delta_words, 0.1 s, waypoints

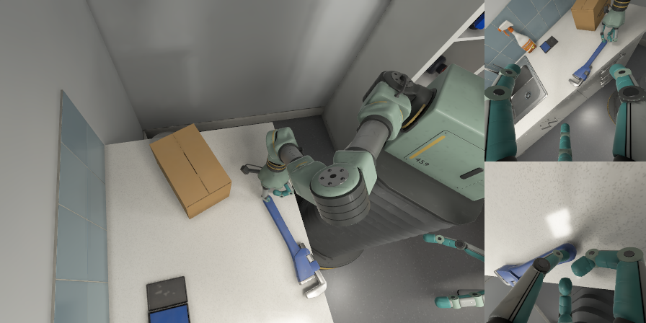R 175 884 275, 1 93 -37, 63 29 73, 9, tips 0 0 147, 16 9 108, -16 10 108. L 458 572 17, -76 65 4, 5 0 100, 142, tips 0 82 147, 71 -41 147, -71 -41 147. Camera 909, 9 91 41, 100 -10 0

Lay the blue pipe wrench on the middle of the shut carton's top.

R left 30 away 40 cw 1 open 1t500500499i500500500m500500500 L right 0
